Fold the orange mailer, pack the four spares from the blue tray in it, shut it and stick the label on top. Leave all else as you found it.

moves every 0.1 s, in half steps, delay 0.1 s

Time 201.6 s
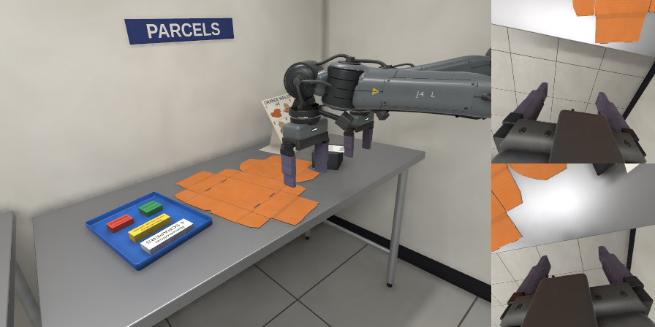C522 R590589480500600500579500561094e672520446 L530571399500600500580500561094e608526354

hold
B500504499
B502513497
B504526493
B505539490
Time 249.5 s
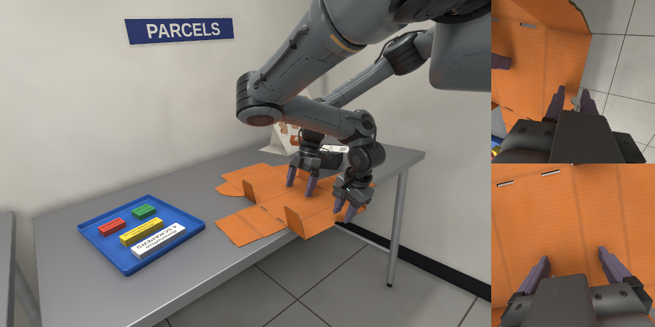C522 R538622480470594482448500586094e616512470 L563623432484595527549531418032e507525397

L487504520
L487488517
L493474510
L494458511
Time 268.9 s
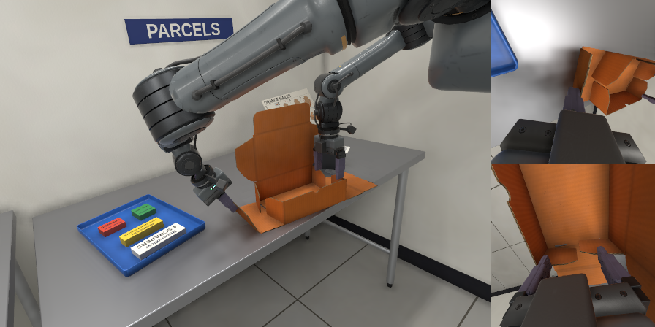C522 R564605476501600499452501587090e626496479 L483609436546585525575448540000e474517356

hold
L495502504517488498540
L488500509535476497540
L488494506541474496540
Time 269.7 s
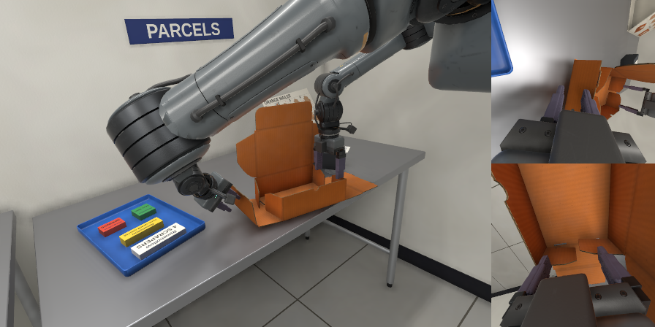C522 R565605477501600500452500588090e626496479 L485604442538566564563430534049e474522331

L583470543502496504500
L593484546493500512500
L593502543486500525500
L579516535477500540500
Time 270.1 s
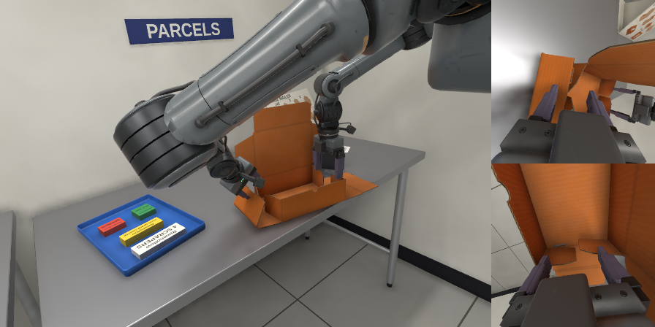C522 R564605477501600500452501588090e626496479 L503600452530572563569439538056e476526338

L555524524470500553500e518510595
R510520493498500499500 L529534512468500559500e523508601
L515544504469502557486e533512601
L499554494474502548500
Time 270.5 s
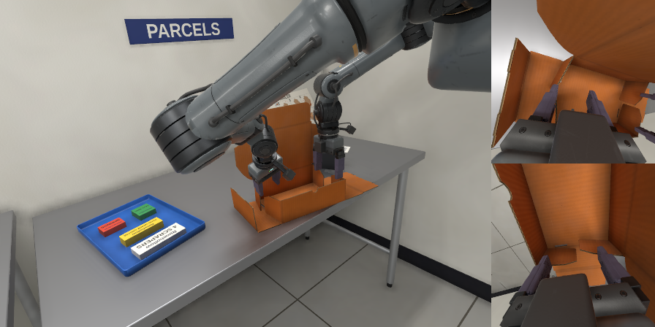C522 R564605476501600499452502588089e626496479 L511606457496589545586481547056e481529358

L487560490479500537477
L488568483482500524500
L493576482486502512469
R505502496500500500500 L507502498500500500505
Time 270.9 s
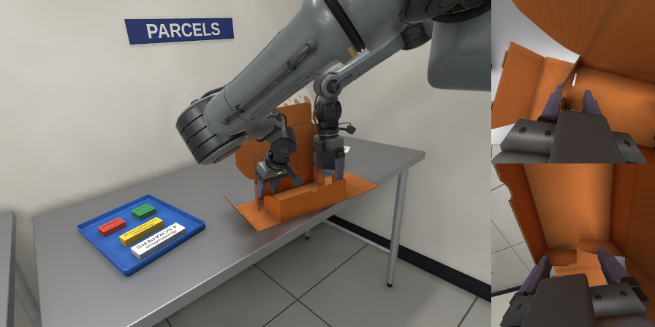C522 R564605476502600499452502588090e625496479 L506609456471588537586508550027e486531366

hold
hold
hold
hold
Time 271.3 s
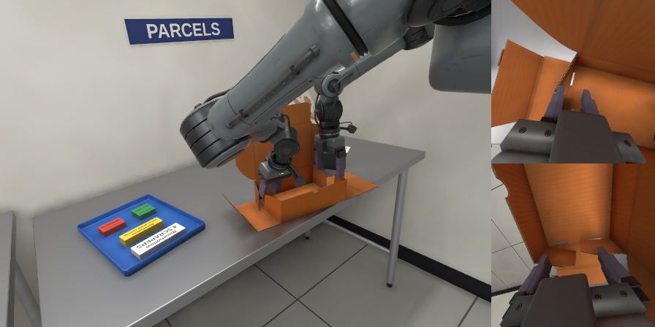C522 R565605477502600498453502588090e626496479 L509609457474589538587504549041e486532366

hold
hold
R500508497 L505460494500500500495e493486502
R500510497 L505426486e487480500
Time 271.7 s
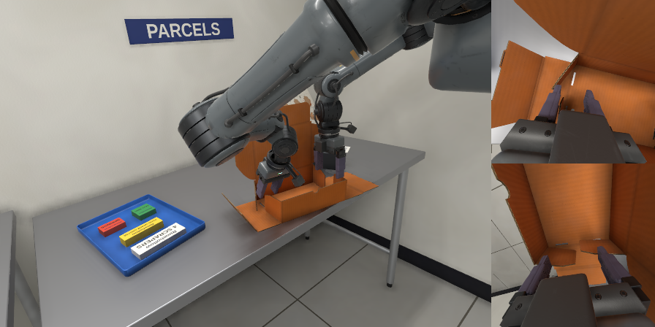C522 R565605477502600498453502588090e626496479 L509605456475589538587503549045e485530365

R500514497 L472434474500500497500
R501516496 L440466459498502493500
L424490454497506478500
L426506459496510459500
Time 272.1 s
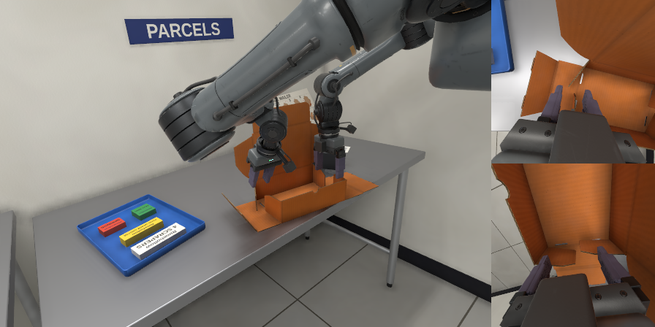C522 R565605477502600499453502588090e625496479 L499596449483591537588497547040e478524355

L428512460496510452500
L428512463499510452500
L429514461499512452500
L436516466497510455500
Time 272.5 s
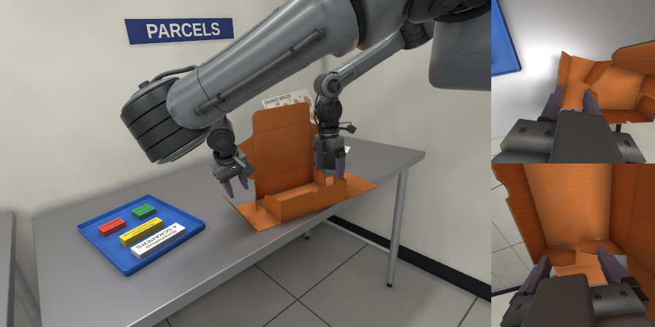C522 R565605477502600499453502588090e625496479 L483599440520591535585466540040e473520344

L474534485499506472500
L516558505500502490494
L536572510
L529562512499500502460e517524523
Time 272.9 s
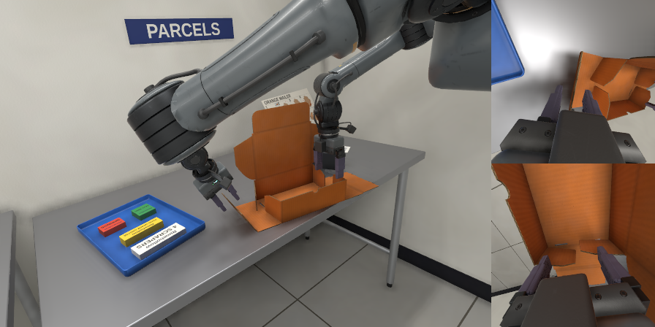C522 R565605477502600499452502588090e625496479 L481608440533588534581455538040e474522347

L516538505e509512514
L507514500e504504505
L501504498
L500504497
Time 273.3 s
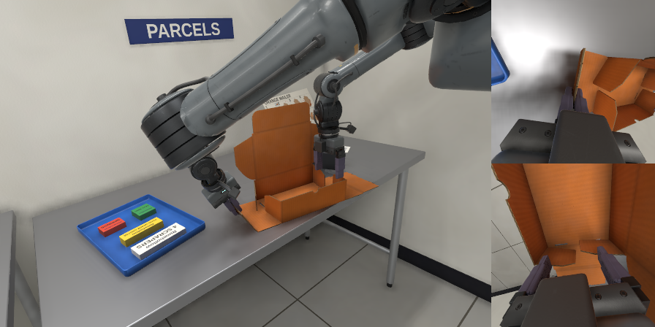C522 R565605477502600499452502588090e625496479 L485614441533588534581455539006e477525351

hold
L500504497498500506500
L509498502485500529500
L519488505474500553500
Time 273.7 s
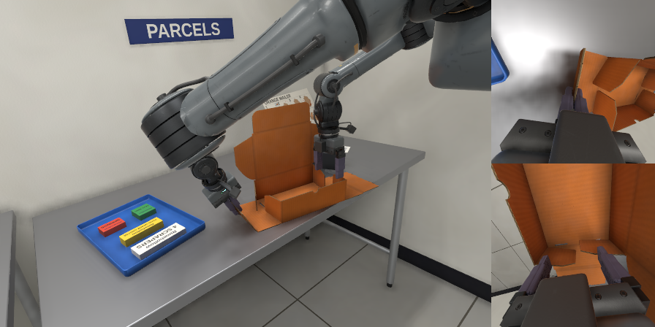C522 R565605477502600499452502588090e625496479 L485614442525592530584464540006e477525352

L524480508470500563500
L524474508472500557500
L521466509478502541500
L521460509488502526500e516476565
